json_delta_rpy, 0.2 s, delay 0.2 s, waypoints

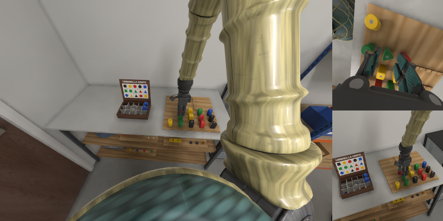R 575 -348 103, 0 0 -100, 88 -47 0, 44. Base. Head -24 46. Camera 124 -33 661, 64 -28 -72, -41 -91 0

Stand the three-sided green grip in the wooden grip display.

{"arm": {"position": {"x": -0.5, "y": -0.9, "z": -3.8}, "rotation": {"roll": 0.2, "pitch": 0.5, "yaw": -0.1}}, "base": {"forward": -0.3, "left": 0.0, "turn_left": 0.0}}
